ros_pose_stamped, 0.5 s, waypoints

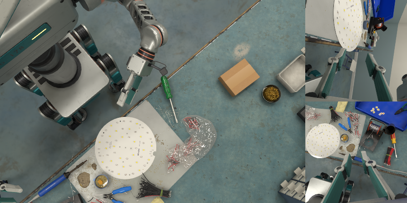R 456 -286 300, 49 22 -85, 41 -91 0, 25. L 418 136 85, 34 -85 -39, -6 -43 90, 52. Camera 600 119 1039, -11 10 -99, 66 76 0
right_pose: {position: {x: 0.4563, y: -0.2862, z: 0.2997}, orientation: {x: -0.939, y: -0.200, z: -0.272, w: 0.060}}
right_gripper: {position: 0.0247}
left_pose: {position: {x: 0.4184, y: 0.1363, z: 0.0853}, orientation: {x: 0.831, y: 0.068, z: 0.163, w: 0.528}}
left_gripper: {position: 0.0519}

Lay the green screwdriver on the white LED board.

right_pose: {position: {x: 0.4566, y: -0.2862, z: 0.2996}, orientation: {x: -0.940, y: -0.200, z: -0.271, w: 0.059}}
left_pose: {position: {x: 0.4377, y: 0.2574, z: 0.1065}, orientation: {x: 0.944, y: -0.096, z: 0.172, w: 0.266}}
